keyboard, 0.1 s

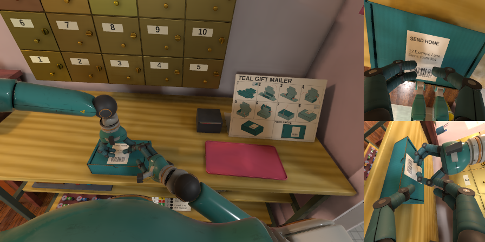R -133 526 406, -70 28 65, -2 -93 38, 37, tips 0 -27 145, 12 26 146, -12 26 147. L -220 575 451, 0 100 3, 99 0 15, 26, tips 0 22 129, 12 -22 131, -12 -21 130. Base. Camera 651, 3 66 75, 100 -4 0

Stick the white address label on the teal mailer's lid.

L> f5 s2
